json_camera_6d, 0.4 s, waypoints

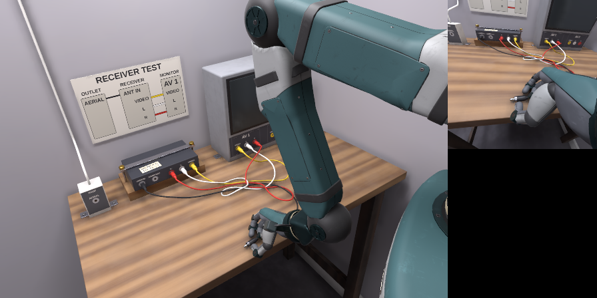R 65 225 720, -50 77 41, -7 -50 86, 15, tips 18 26 106, 17 67 108, 6 44 74. Camera 568, -8 -85 -52
{"arm": {"position": [0.065, 0.225, 0.720], "rotation": [-0.865, -0.400, -0.304, -0.070, -0.503, 0.861], "gripper": 0.015, "thumb": [0.018, 0.026, 0.106], "index": [0.017, 0.067, 0.108], "middle": [0.006, 0.044, 0.074]}}

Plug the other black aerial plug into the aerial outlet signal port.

{"arm": {"position": [0.065, 0.228, 0.721], "rotation": [-0.866, -0.403, -0.295, -0.059, -0.505, 0.861], "gripper": 0.015, "thumb": [0.017, 0.026, 0.106], "index": [0.017, 0.067, 0.108], "middle": [0.006, 0.044, 0.075]}}
